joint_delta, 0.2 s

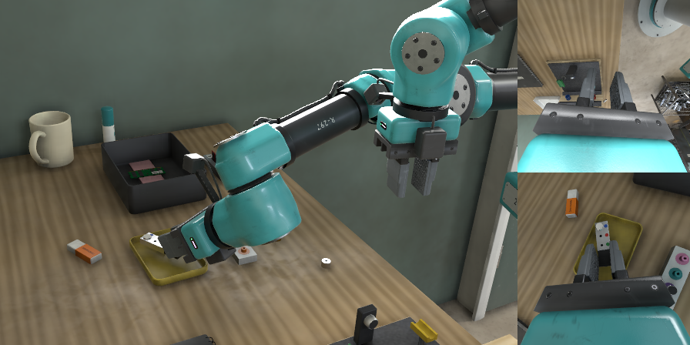R joints -23 84 25 104 -67 87, 876 48 884, 62 -54 -56, -66 -75 0, 21. L joints -19 27 110 -25 53 -51, 564 164 1031, 0 1 -100, -100 -6 0, 26. Camera 902 870 1421, -16 -88 -45, -99 16 3

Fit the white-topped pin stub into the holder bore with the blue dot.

R504501501506507494479
